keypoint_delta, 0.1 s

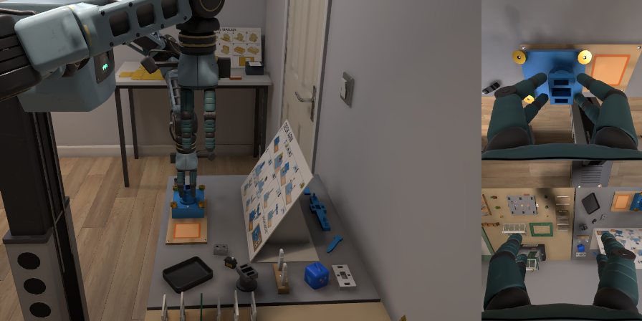R -67 280 714, 0 100 0, -7 0 100, 112, tips 19 -66 131, 19 66 131, -19 66 131, -19 -66 131. L -154 679 1215, 0 100 1, 6 1 -100, 43, tips 18 29 131, 19 -29 131, -19 -30 131, -19 29 130. Base. Camera 1572, 1 43 90, 100 -2 0

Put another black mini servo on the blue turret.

R500500500t500500500i500500500m500500500r500500500 L500492501499500505501500496t500499500i500501500m500501500r500499500 B500500500
